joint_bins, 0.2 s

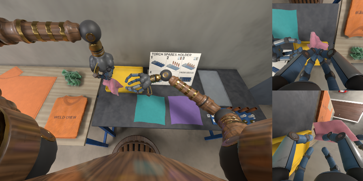R joints 59 45 -100 108 98 -51 -27, 549 75 178, -5 92 -40, 52 37 77, 50, tips 0 -35 179, 35 0 179, 0 35 178, -35 0 179. L joints 56 99 -92 132 95 -83 31, 511 198 329, 0 0 -100, -71 71 0, 2, tips 0 9 180, 11 1 182, -1 -13 181, -12 -4 179. Torso joints 469. Base. Camera 105 3 848, 51 2 -86, 3 -100 0

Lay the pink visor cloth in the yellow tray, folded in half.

116 127 136 124 128 129 125 66 128 128 128 128 128 128 128 128 128 128 128 128 128 128 128 128 128 128 128 0 128 128 128 128 128 128 128 128 128 128 128 128 128 128 128 128
